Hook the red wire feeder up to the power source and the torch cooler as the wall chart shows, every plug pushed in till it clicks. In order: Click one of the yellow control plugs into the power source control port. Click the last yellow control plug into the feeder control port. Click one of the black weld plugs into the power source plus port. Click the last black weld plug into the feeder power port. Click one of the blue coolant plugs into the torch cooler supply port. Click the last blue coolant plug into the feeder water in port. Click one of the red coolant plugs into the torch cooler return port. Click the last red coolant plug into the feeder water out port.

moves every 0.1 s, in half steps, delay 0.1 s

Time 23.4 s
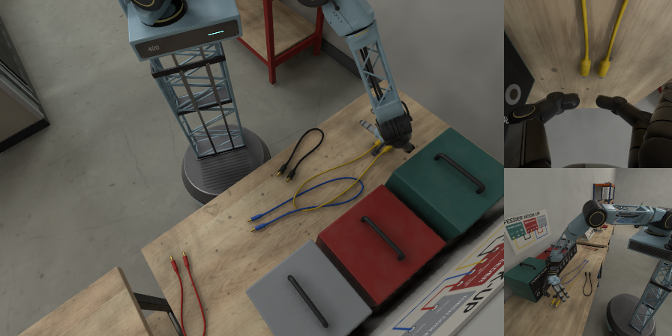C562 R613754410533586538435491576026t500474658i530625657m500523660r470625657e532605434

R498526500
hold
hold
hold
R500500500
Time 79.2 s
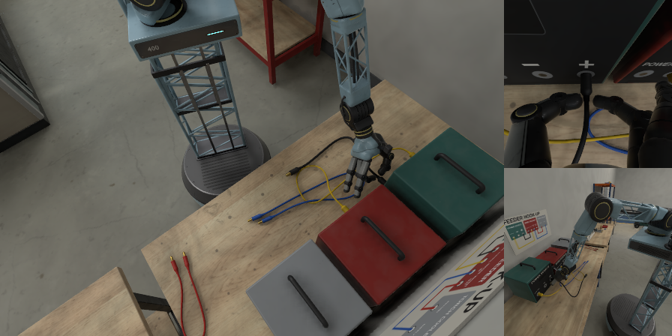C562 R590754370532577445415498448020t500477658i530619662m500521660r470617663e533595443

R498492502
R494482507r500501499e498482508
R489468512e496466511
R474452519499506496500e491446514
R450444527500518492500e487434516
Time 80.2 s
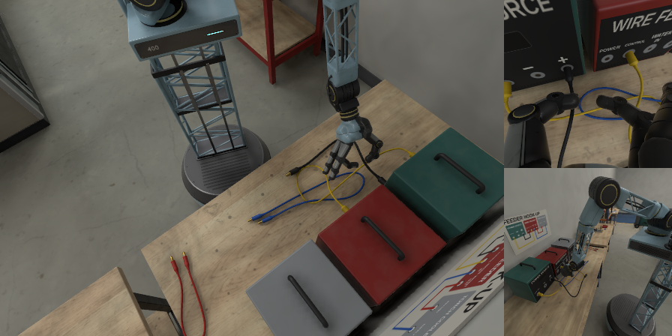C562 R573741378525573437404508471026t500474658i530625657m500524660r470625657e531580449

R432506515495554495500e513516537
R434506511496554499500e509516518
R436508514496554501500
R436508514497554504500
R436506512499554506500
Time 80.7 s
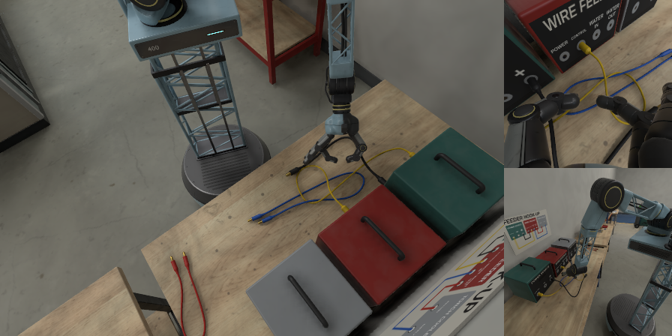C562 R556741382498570428402512515026t500474658i530625657m500524660r470625657e533582455

R438506512501554506500
R436506512503554507500
R434506513505554507500
R434506513508554510500
R432512513510554510500
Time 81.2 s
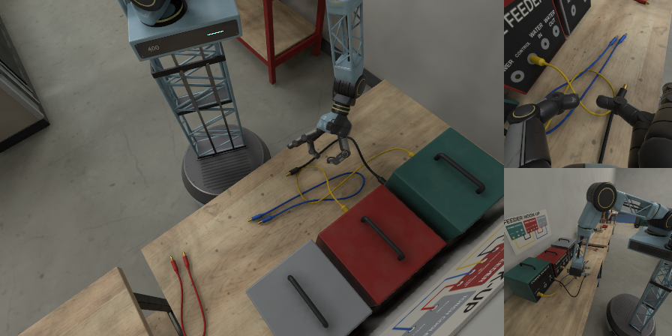C562 R540742385464569438418508557026t500474658i530625657m500524660r470625657e530584443

R430518512514552509500
R430530512519550508500e472530415
R433544511521548508500
R445560509519540506500
R466570505514524503500
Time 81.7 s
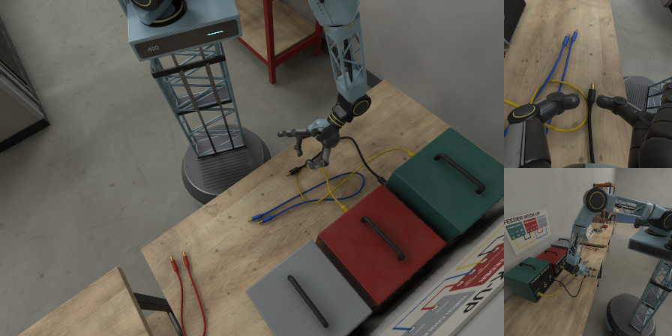C562 R522748390438571467449495586026t500474658i530625657m500524660r470625657e524591423

R483562503508512502500
R495544503
R500524500
hold
hold
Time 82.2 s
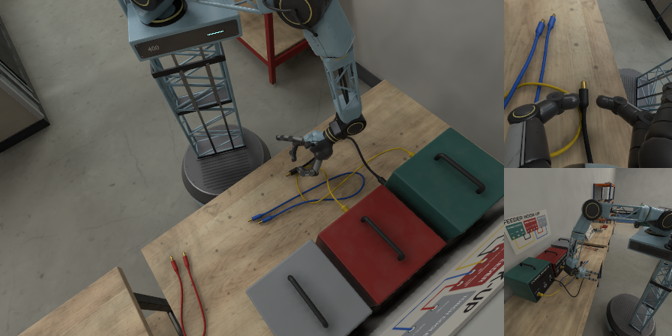C562 R518761391433572480460488591026t500474658i530625657m500524660r470625657e523603415

hold
R502512498
R505526497
R502536498
R500536498498502500500
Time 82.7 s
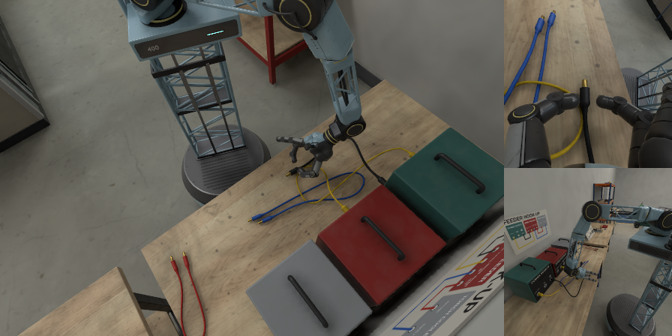C562 R518763390433572480460488591026t500474658i530625657m500524660r470625657e523606415

R500526500
R500516500
R500506500
R498504500
hold
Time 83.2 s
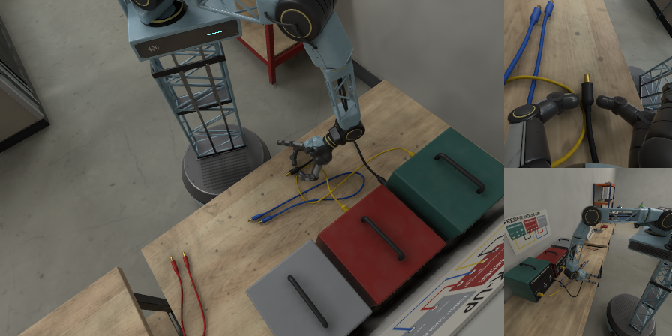C562 R518769390433572480461489591026t500474658i530625657m500524660r470625657e523612415

R500500500
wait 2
Rt500504500m500497500
Rt500505500m500495500
hold
Rt500504500m500495500
Rt500503500m500495500
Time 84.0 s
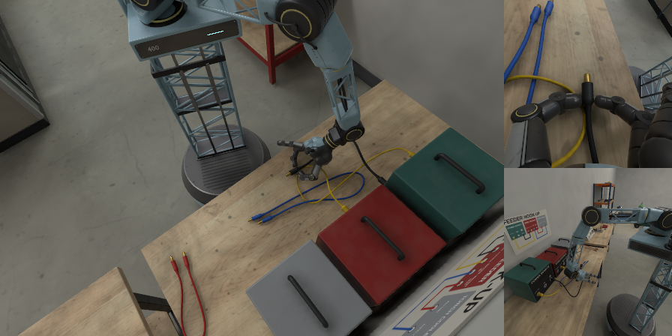C562 R519769390433572480460489591019t500478658i530625657m500520660r470625657e523612415

Rt500503500m500499500
Rt500502499i500499501m500495498r500499501
Rt500507496i500495505m500486493r500495504
Rt500512492i500493506m500478487r500493506
Rt500514492i500493506m500477486r500493506
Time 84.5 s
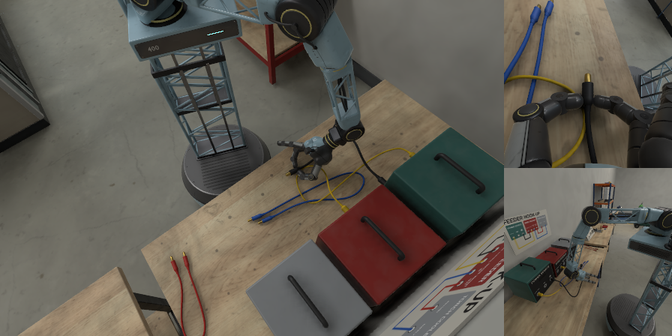C562 R519769390433572480460489591014t500480658i530624658m500517660r470623658e523612415

Rt500513493i500492506m500479488r500492506
Rt500510494i500492506m500483491r500492506
Rt500512493i500492506m500481489r500492506
Rt500513492i500492505m500478488r500492506
Rt500515491i500492505m500476486
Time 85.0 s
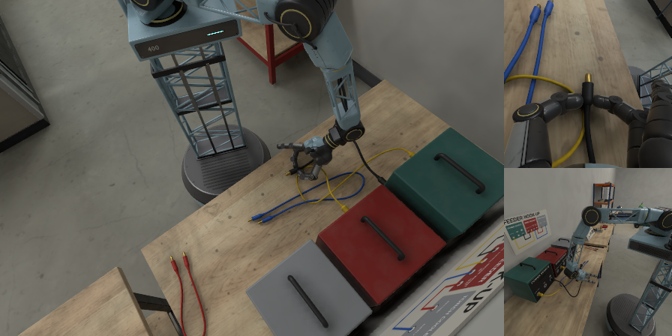C562 R519769390433572480460488591014t500480659i530612667m500517660r470616664e523611415

R498498500i500493504r500492506
R498474500i500493504
R500448500498498500500e502446513
R502422498498486500500i500495502
R504414499500474502500t500512493i500496502m500481489
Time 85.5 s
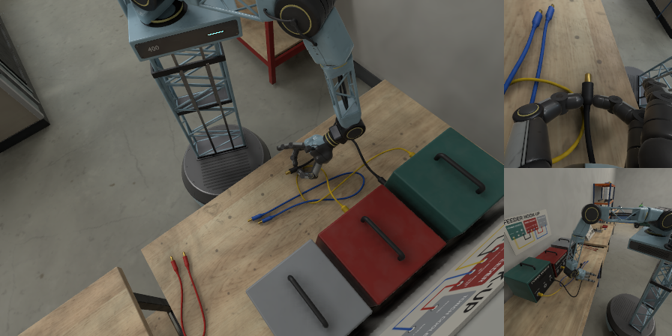C562 R519764390433572480460488591014t500480659i530601674m500517661r470609670e523607415

R511420494502464502500t500510495i500496502m500484492r500499501
R517434489502458502500t500511493i500496502m500482490
R526450485502454502500t500513493i500497501m500481489
R530460482502454502500t500514492m500479487r500501499
R535470479500454502500t500515491m500477486e511468545
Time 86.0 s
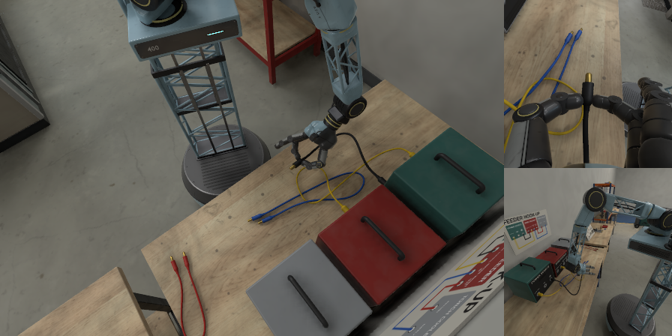C562 R522747388442572461434487574013t500480659i530595676m500516661r470607671e524588423

R535478477500454502500r500499500e513476546
R537486477500452502500r500497502
R537492477500452502500r500495503
R538496475500452502500
R535498477500452502500r500498501
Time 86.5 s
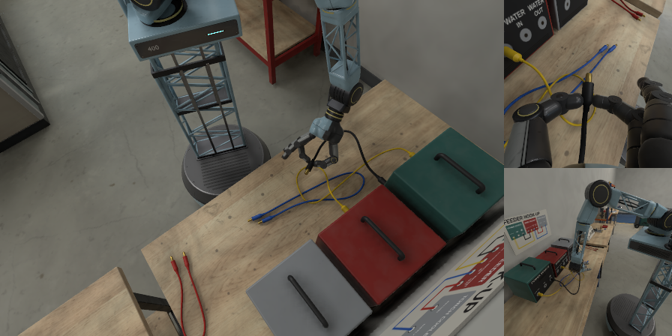C562 R532742381460571442411485542013t500480659i530594676m500516660r470605672e526582433

R537498477500452502500
R535500477500452502500r500499500
R538500475500452502500e511496537
R538500475500452500500r500498501
R540500475500452500500r500497501
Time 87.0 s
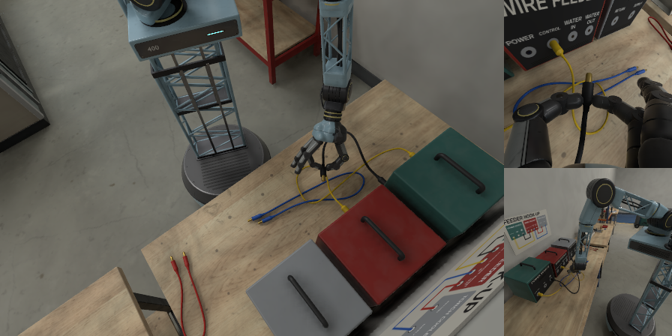C562 R542742375485571431402482503013t500480659i530595676m500516660r470601674e528580441

R538502473500452502500
R540506471500452502500
R543510468500452502500r500496501
R546518464500452500500
R546528462500456500500
